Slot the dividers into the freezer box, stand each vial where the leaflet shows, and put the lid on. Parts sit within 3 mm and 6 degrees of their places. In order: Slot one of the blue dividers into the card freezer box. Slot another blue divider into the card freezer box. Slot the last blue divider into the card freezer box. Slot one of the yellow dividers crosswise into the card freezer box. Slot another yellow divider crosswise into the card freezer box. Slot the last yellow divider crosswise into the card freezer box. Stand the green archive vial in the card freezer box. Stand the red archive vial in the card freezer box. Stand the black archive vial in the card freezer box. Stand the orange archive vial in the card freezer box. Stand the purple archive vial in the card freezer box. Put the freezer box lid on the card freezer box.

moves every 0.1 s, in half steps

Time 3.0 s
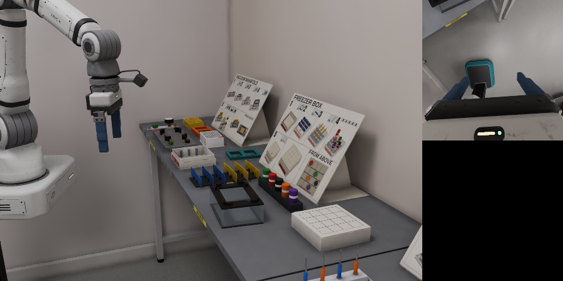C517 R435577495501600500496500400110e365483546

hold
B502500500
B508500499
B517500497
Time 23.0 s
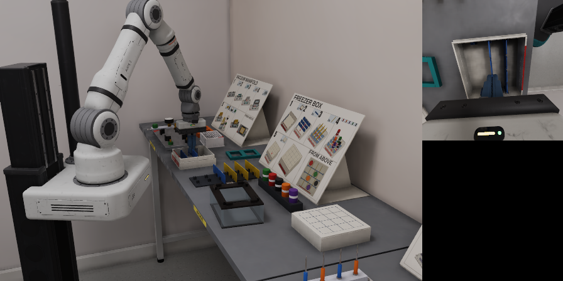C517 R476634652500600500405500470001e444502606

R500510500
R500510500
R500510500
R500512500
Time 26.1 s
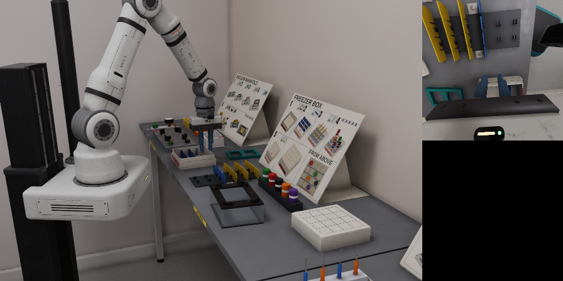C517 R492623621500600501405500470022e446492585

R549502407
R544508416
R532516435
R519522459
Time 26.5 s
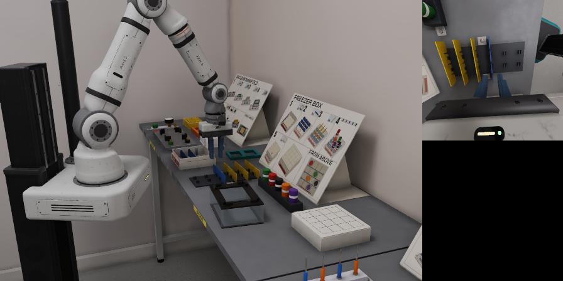C517 R500626605499600500405499469022e451492578

R510520483
R503512496
R500506500
hold
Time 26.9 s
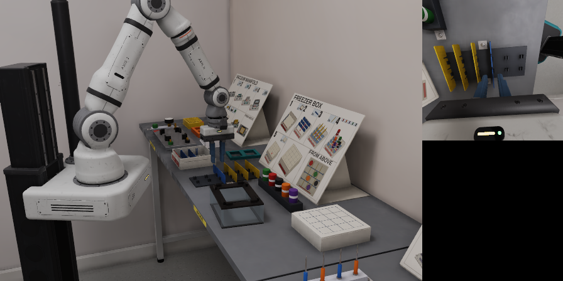C517 R501628604500600500405500469022e454494578

hold
hold
R500512498
R498526498
R498538498500502500500
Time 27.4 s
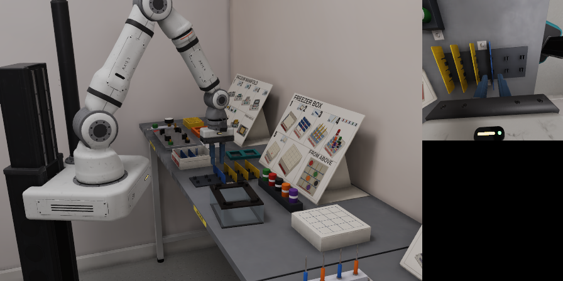C517 R501631603500600500405500469022e455495579

R498542500
R500534500
R500520500
R500508500
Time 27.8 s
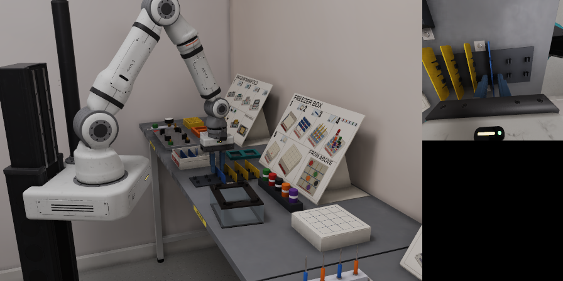C517 R501638603500600500405499470022e460498582

hold
hold
R500498500500500500478
hold
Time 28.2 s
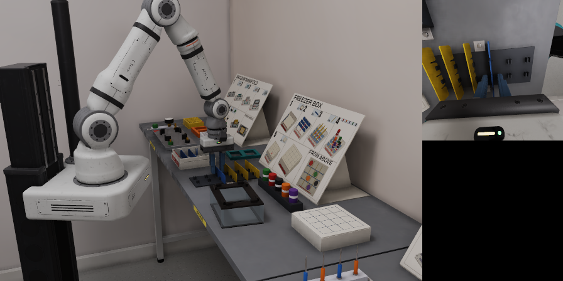C517 R501638603500600500405500470021e460499582

hold
hold
hold
hold
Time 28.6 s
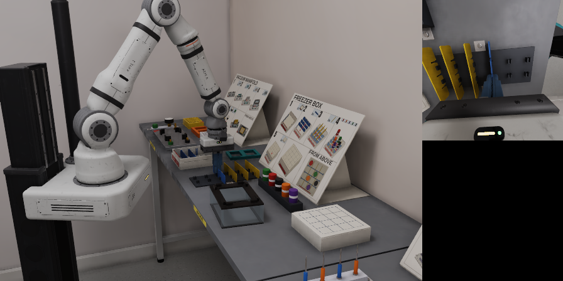C517 R501638603500600500405500470001e460499582

hold
hold
R500484500
R498466500
R497440506
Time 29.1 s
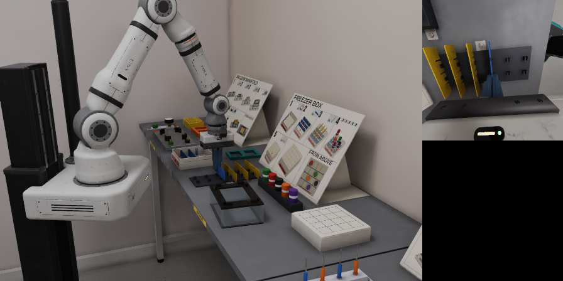C517 R501633604500600500405500470001e458497581

R494426519
R486432548
R474452578
R468472599500500500500
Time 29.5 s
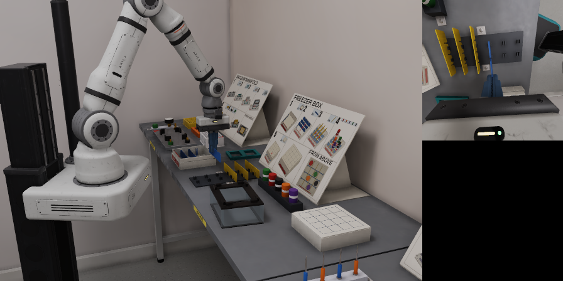C517 R498622613500600500405500470001e448492580

R467484605
R465494607
R465502609
R465512609
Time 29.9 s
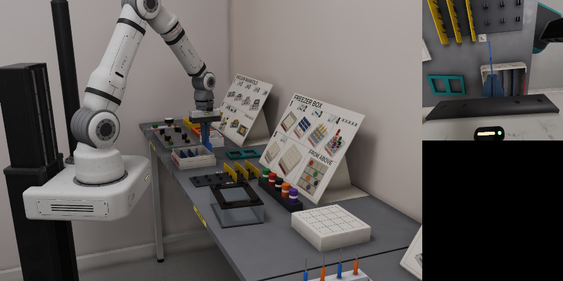C517 R490620635500600500405500470001e445494590

R467522603
R473528586
R480530563
R490526533
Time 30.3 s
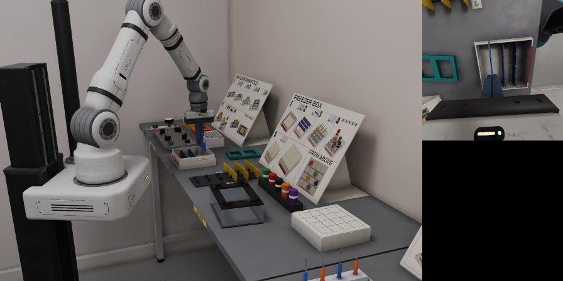C517 R484626654500600500405500470001e445499602

R496518513
R500510502
hold
hold
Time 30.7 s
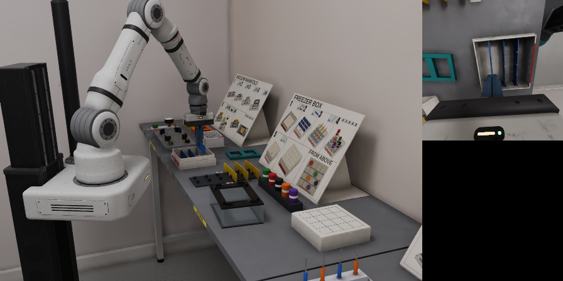C517 R484627655500600500405500470001e446501604

hold
hold
R500504500
R502508498
R502510498
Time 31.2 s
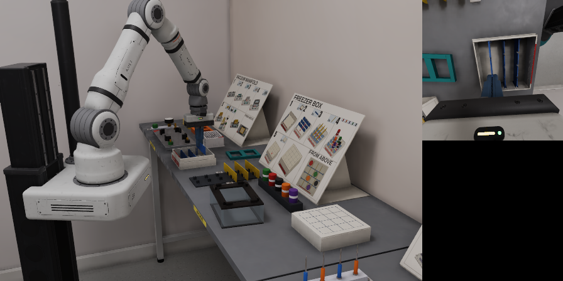C517 R484629655500600500405500470001e446501604

R500510498
R500510500
R500512500
R500512500
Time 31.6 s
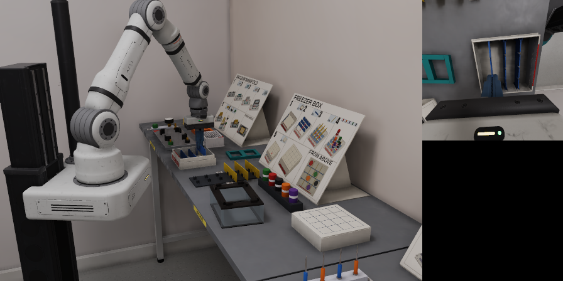C517 R484631655500600500405500470001e447502605

R500512500
R500510500
R500510500
R500510500
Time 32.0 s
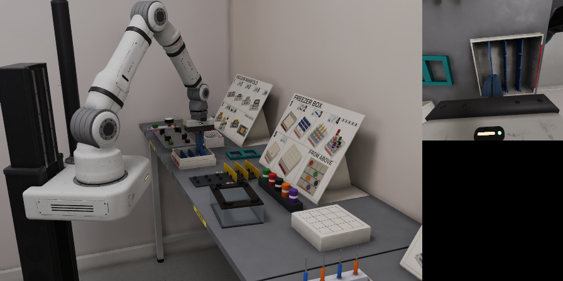C517 R484633655500600500405500470001e448504606

R500510500
R500510500
R500512500
R500512500
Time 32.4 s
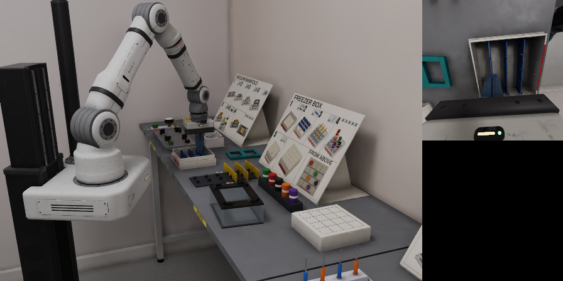C517 R484636655500600500405500470001e449505607

R500510500
R500510500
R500510498
R500508500
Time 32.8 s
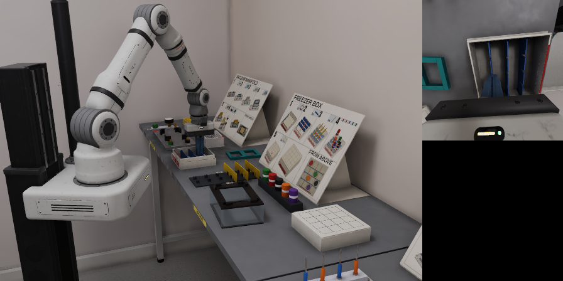C517 R484638655500600500405500470001e450506608

R500506500
hold
hold
R500500500
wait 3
R500500500500500500516
hold
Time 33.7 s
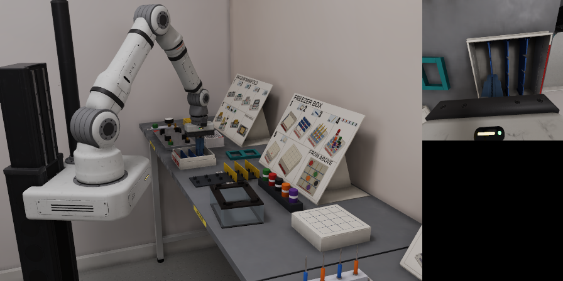C517 R484638655500600500405500470001e450506609

hold
hold
hold
hold
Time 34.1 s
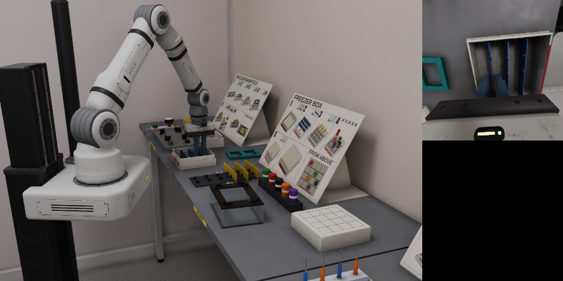C517 R484638655500600500405500470017e450506609

R500494500
R500484500
R498464500
R500440498
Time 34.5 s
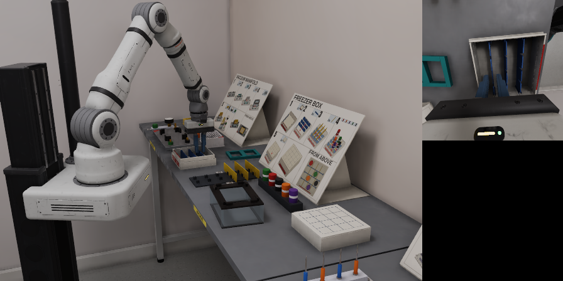C517 R484633655500600500405500470017e449504607

R503430492500500500505
R513442476
R526464454
R540484430
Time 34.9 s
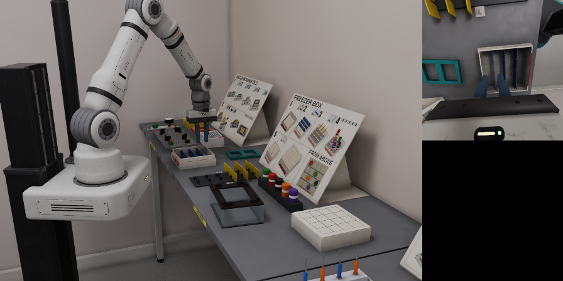C517 R488623648500600500405500470022e446498599

R548498413
R551504407
R553504407
R552502405
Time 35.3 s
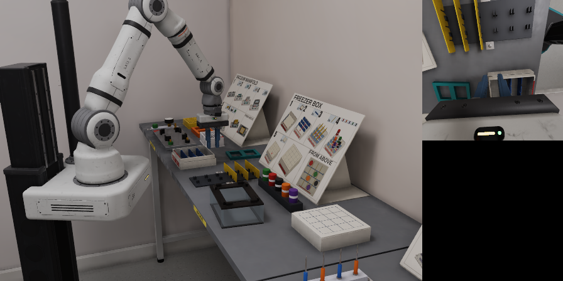C517 R499623629500600501405500470022e450496590

R552502405500498498500
R551504407
R546508418
R534518437498500500500
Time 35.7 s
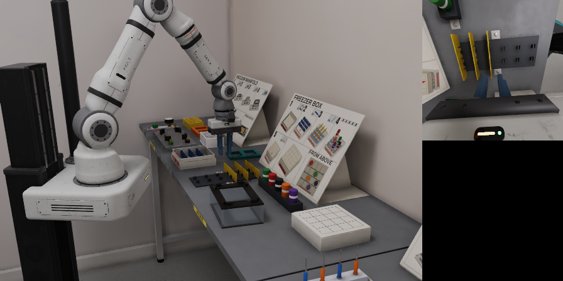C517 R509624610500600501405500469022e455495581

R521522461
R510518483
R503512496
hold
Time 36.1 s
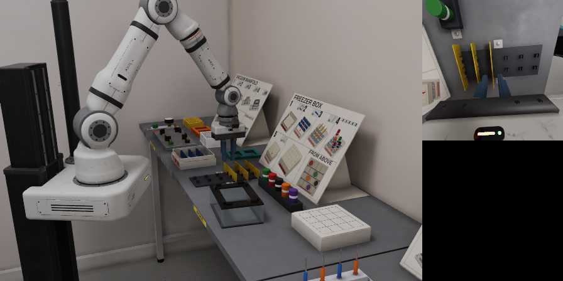C517 R511628607500600500405500469022e459497580

hold
R500500500
hold
hold
R498512500
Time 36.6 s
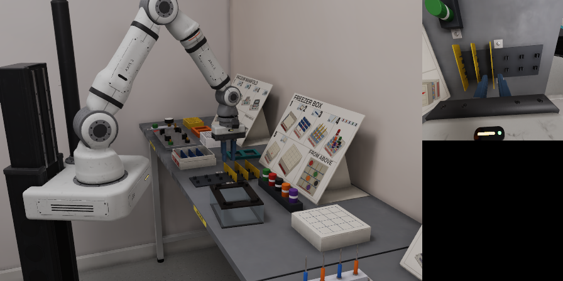C517 R511628607500600500405500469022e459497580

R498526500
R498538500
R500542500500502500500
R500534500
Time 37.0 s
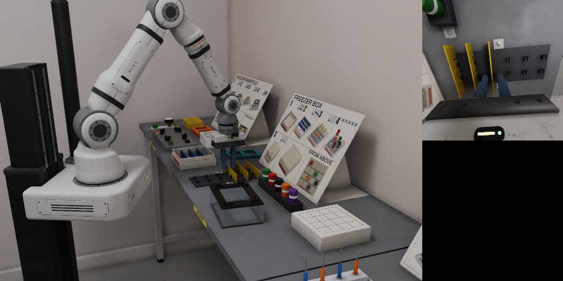C517 R511636607500600500405500470022e463501582

R500520500
hold
hold
R500500500500500500478
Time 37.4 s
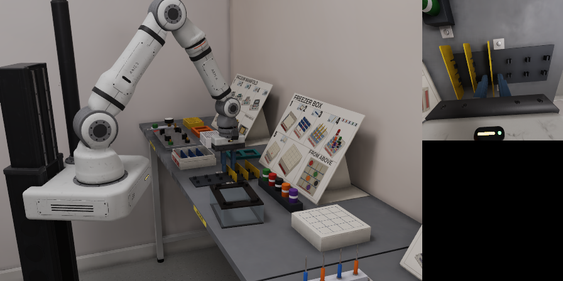C517 R511638607500600500405500470022e465502583

R500500500
hold
hold
hold
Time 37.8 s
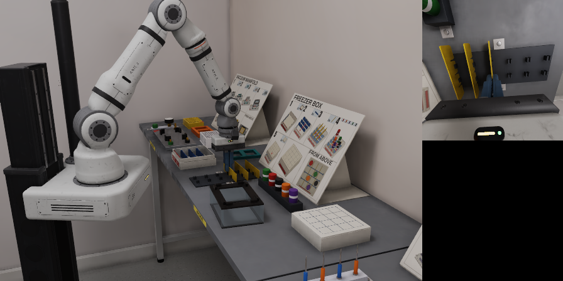C517 R511638607500600500405500470002e465502583

hold
hold
hold
R500486500
R500468500
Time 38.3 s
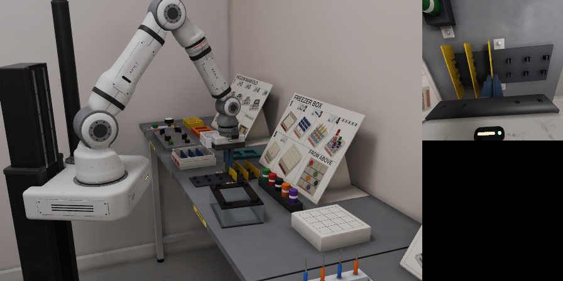C517 R511636607500600500405500470001e464502583

R498444502500498500500
R493430505500492500500
R484438514500480500500
R473456524500466500500
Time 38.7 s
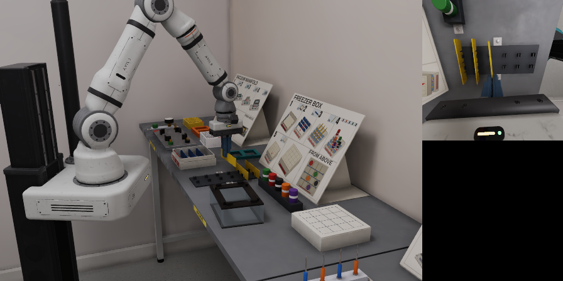C517 R509624609500600500408500460001e456495580

R464472535500452500500
R457480542500442502500
R453486544500440502500
R453490544500440500500
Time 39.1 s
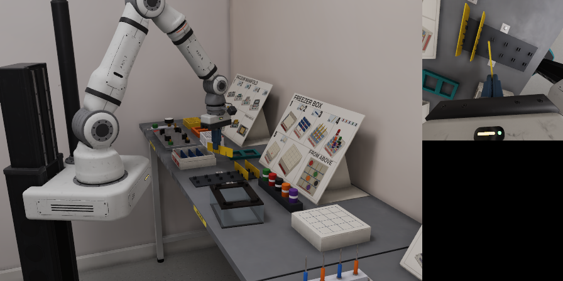C517 R501620616500600500428500431001e449492581

R453494544500438500500
R453498544500438502500
R455502544500440502500
R455504544502440502500
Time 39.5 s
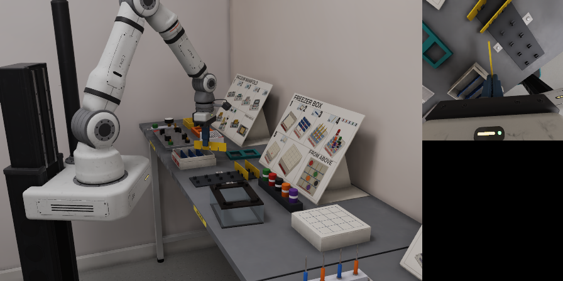C517 R490620627500600499470499405001e444492585

R453508544502440500500
R453512542500440500500
R455516542500442502500
R459518539500446502500
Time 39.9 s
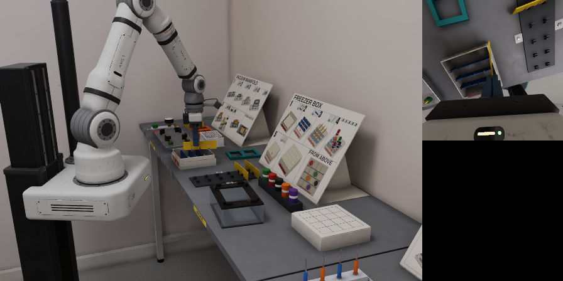C517 R481622635500600500508500400001e441492590

R468520530502458500500
R478522519502472500500
R489520509500486500500
R497516504
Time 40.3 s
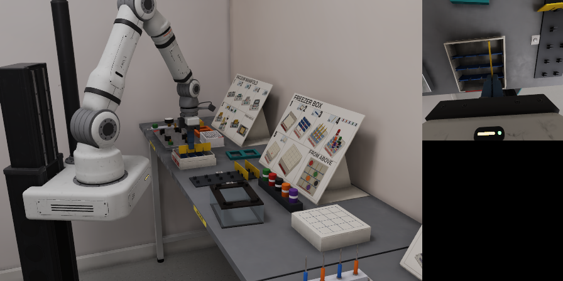C517 R476627639500600500530500405001e441494595

hold
R500502500
hold
hold
R500502500
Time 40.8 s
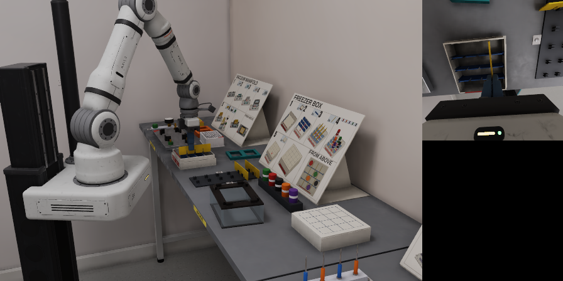C517 R476628639500600500530500405001e441495595

R502506500
R502510502
R502510502
R500510500
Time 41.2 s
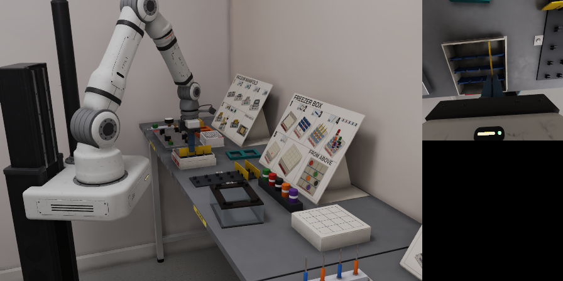C517 R476629640500600500530500405001e442496596

R498510500
R500512500
R500512500
R500510500
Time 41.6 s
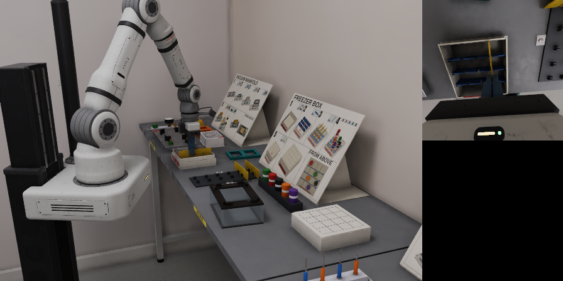C517 R476632640500600500530500405001e443497598

R500510500
R500510500
R500512500
R500510500
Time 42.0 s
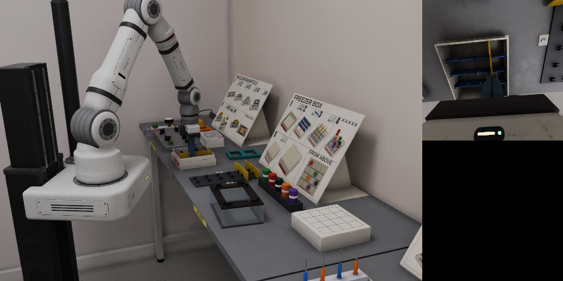C517 R476634640500600500530500405001e444498599

R500510500
R500510500
R500512498
R500512498
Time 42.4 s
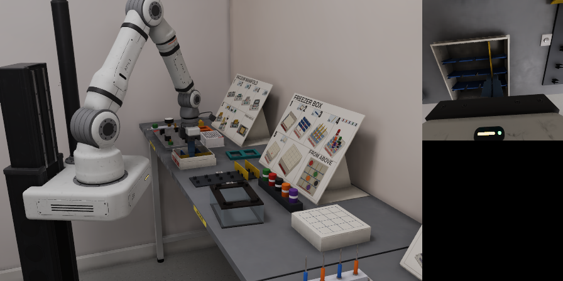C517 R476637640500600500530500405001e445499601

R500510500
R500508500
R500506500
R500504500
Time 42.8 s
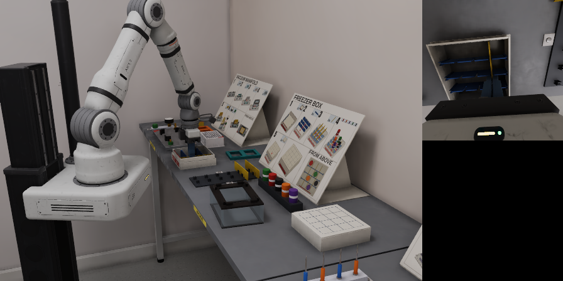C517 R476638640500600500530500405001e446500602

hold
R500502500
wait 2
R500502500500500502516
hold
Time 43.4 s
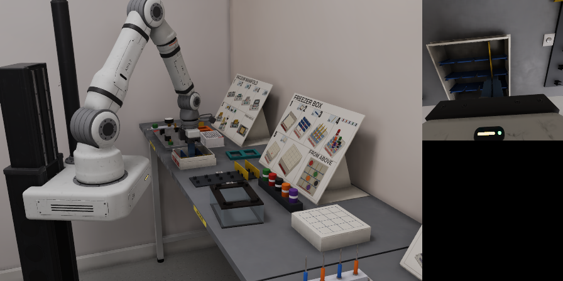C517 R476638640501600500530500405001e446500602

hold
hold
hold
hold
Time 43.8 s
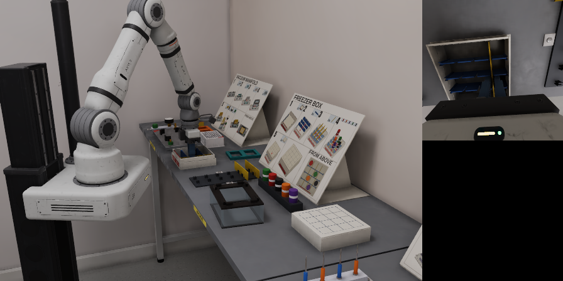C517 R476639640500600500530500405013e446500602

hold
hold
R498492500
R500478500
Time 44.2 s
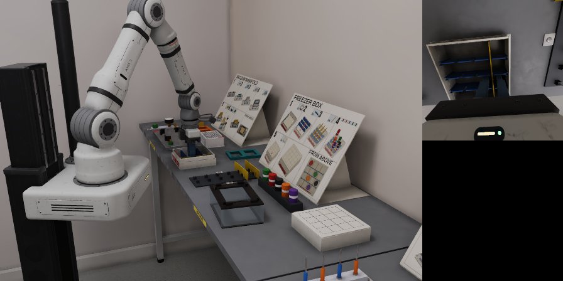C517 R476638640500600500530500405017e446500602

R500454500
R502430500
R507428495500506500505
R519448488500518500500
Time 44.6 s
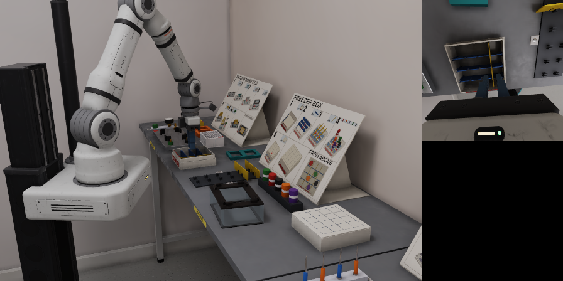C517 R477626639500600500529500404017e441494594

R533472478500534500500
R548492468500548500500
R558500460498558500500
R561504458498562500500
